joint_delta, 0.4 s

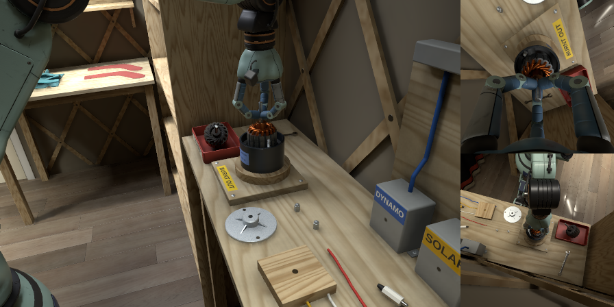R joints -16 21 71 -3 77 -103, 519 148 152, 0 1 -100, -49 87 1, 2, tips 0 -9 132, 8 5 132, -8 5 133. Torso joints 151. Base. Camera 286 -496 442, 21 85 -48, 96 -27 -6

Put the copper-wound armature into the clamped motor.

R500500511500488500504t500514489i479492481m521488480
